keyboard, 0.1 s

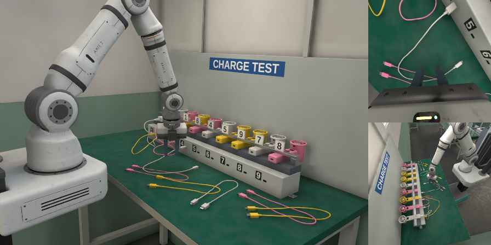R -41 404 1165, -1 98 19, 99 -1 10, 30. Base. Camera 472, 1 23 97, 100 -2 0

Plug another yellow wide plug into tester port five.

> a4 s17 q6
